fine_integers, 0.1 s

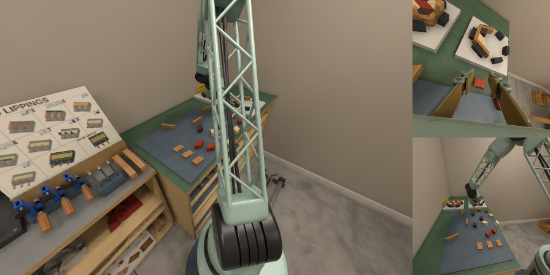R 485 -712 106, -22 -62 -76, -94 -9 34, 47. Base. Head -52 41. Camera 32 144 601, 47 -59 -66, -79 -62 0
48512,-71210,10594,19067,-15420,3040,4731,0,0,0,-9054,7161

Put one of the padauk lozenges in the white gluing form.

48032,-67519,8994,18209,-14274,2543,4733,-11,6,1,-9047,7166
